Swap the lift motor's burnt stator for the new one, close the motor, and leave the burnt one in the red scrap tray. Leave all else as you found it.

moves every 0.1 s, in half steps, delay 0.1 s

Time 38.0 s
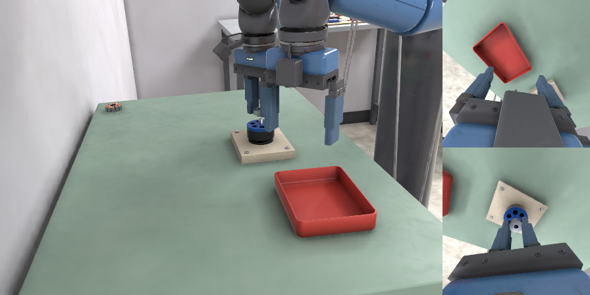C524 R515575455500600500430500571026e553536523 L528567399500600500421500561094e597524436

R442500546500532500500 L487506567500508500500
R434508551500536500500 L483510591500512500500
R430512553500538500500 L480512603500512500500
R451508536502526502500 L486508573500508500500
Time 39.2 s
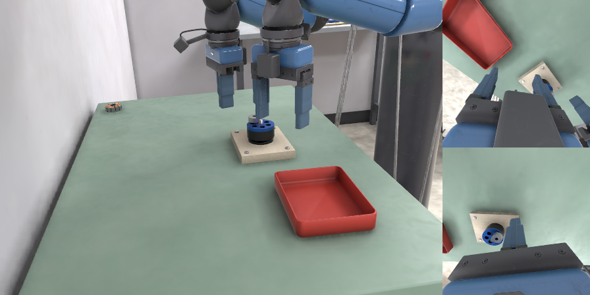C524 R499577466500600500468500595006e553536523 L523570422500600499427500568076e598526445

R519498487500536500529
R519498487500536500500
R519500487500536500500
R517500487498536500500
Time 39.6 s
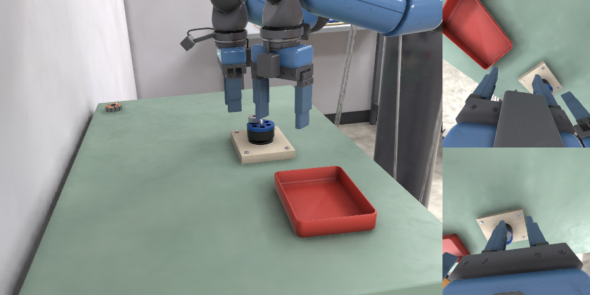C524 R503576464500600501491499600042e553536523 L523570421500600500427500568076e598526445

R517500487498536500500
R517500487500536500500 L500500500
R519500487500536500500
R519500487500536500500
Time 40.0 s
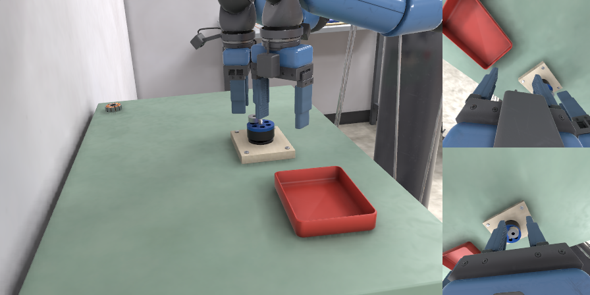C524 R507577461500600500522500597042e553536524 L523570421500600499427500568076e598526445

R519500487500536500500
R517500489500536498500
R517500489500534498500
R515500489500530500500
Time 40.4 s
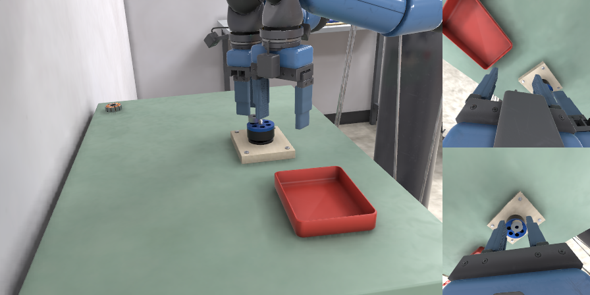C524 R511577458500600500548500588042e553536523 L523570421500600500427500568076e598526445

R513502491500526500500
R508512495500518500500
R506522496500510500500
R504522498
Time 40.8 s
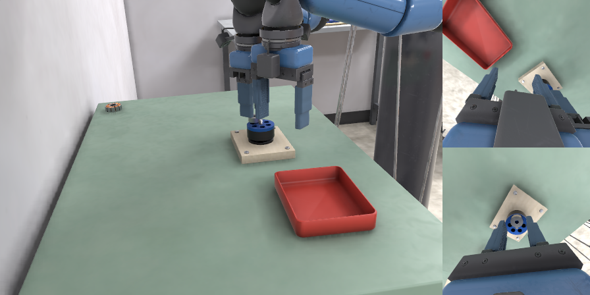C524 R514579456500600501562500578042e553536524 L523570421500600500427500568076e598526445

R500518500
R500510502
R500504500
hold
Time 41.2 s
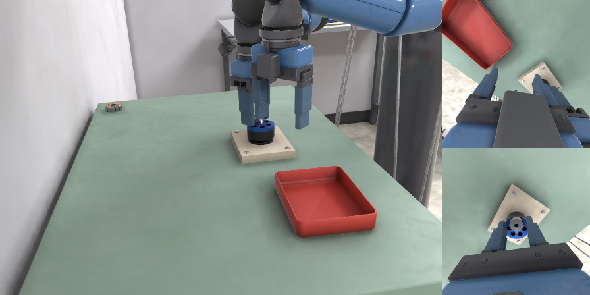C524 R514582456500600501563499578042e554536524 L523570421500600499427500568076e598526445

R500500500498500500460
R500498500500500500460
R500498502500500500460
hold
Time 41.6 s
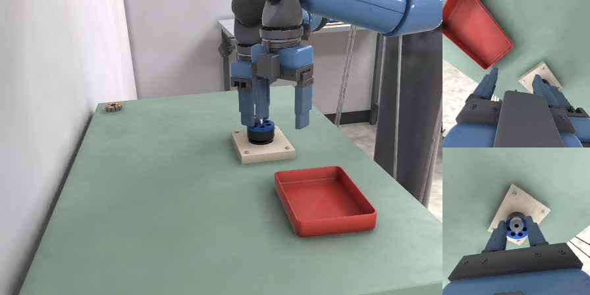C524 R514582456500600500563500578041e554536524 L523570421500600499427500568076e598526445

R502500500500500500466
hold
R500500500
hold
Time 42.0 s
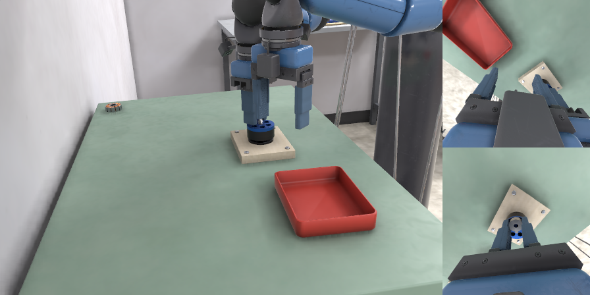C524 R514582456500600500563500578025e554536524 L523570421500600499427500568076e598526445

hold
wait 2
R500484500
R498466502
R487460509500494500500
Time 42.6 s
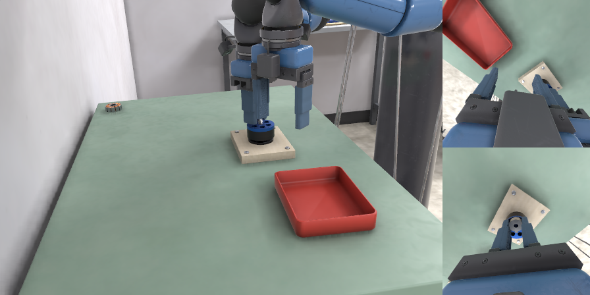C524 R514580456500600500563500578025e553536524 L523570421500600500427500568076e598526445

R475466518500486500500 L500500504
R458480531500476500500 L496502520502502500500
R443496542500470500500 L493504540502506500500
R434504547500466500500 L487508567500508500500
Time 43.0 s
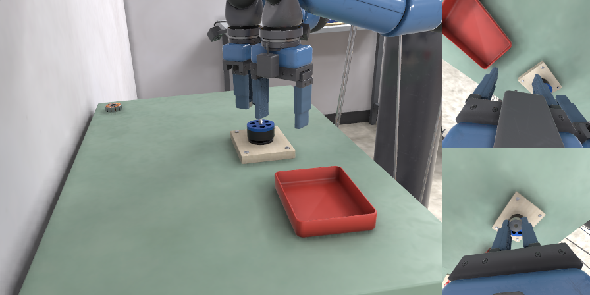C524 R507574461500600500552500586025e553536523 L523570424500600500428500569076e598526446

R432506549500464502500 L481510589500510500500
R432506549502464502500 L480510599500512500500
R434506549502466502500 L481512595500512500500
R434504549500466502500 L484520575500510500500
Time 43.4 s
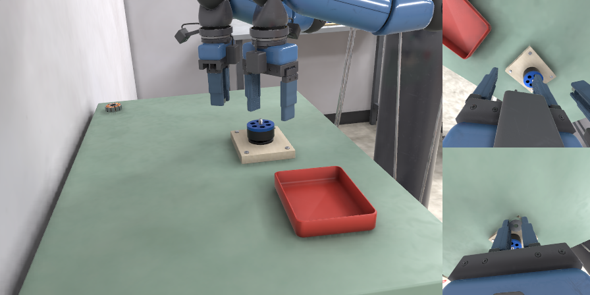C524 R494575471500600500530500595025e552536522 L519572441500600500433500574076e597527451

R434506547500466502500 L490528553500508500500
R443512540502468500500 L496540530
R451522532502474500500 L499548512
R468538522500482502500 L500544502
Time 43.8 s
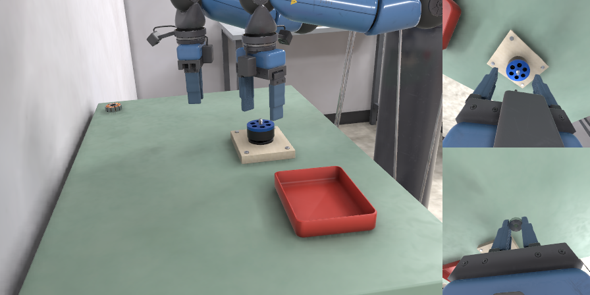C524 R478578481500600500503500600025e546536519 L517580454501600499437501578076e596526456

R483550511500490502500 L500536498
R496554506 L502526498
R500550502 L502518500
R502540500 L500510500
